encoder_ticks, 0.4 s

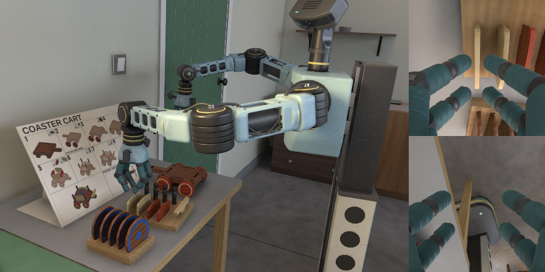R joints 109 36 -118 78 -72 77 -36, 560 -223 158, 1 -1 -100, -30 -95 0, 47, tips 19 -32 131, 19 32 131, -19 31 131, -19 -31 131. L joints 80 51 -86 86 -96 86 -147, 530 285 94, 0 0 -100, -100 2 0, 10, tips 18 14 131, 19 -13 131, -19 -14 131, -19 14 131. Torso joints 684. Base. Camera 91 1117 533, 26 -92 -28, -96 -28 5
3288,2458,706,2936,1229,2927,1636,47,19,-32,131,19,32,131,-19,31,131,-19,-31,131,2958,2631,1072,3023,955,3025,378,10,18,14,131,19,-13,131,-19,-14,131,-19,14,131,684,0,0,2048

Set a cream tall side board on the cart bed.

3288,2458,706,2936,1229,2927,1636,47,19,-32,131,19,32,131,-19,31,131,-19,-31,131,2939,2624,1065,3015,943,3001,378,12,18,14,131,19,-14,131,-19,-14,131,-19,15,131,684,0,0,2048
